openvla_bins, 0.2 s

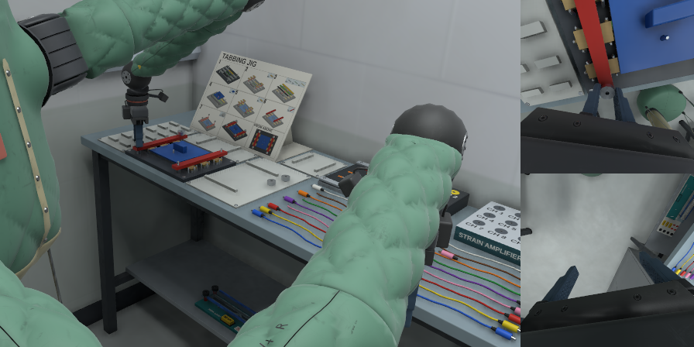R 186 153 758, -6 92 39, 19 -38 91, 110. L -378 -100 1781, -6 92 39, 34 39 -86, 25. Base. Camera 1500, 5 -92 -39

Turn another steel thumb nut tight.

128 128 128 128 128 128 255 128 128 128 123 207 160 28 128 128 128
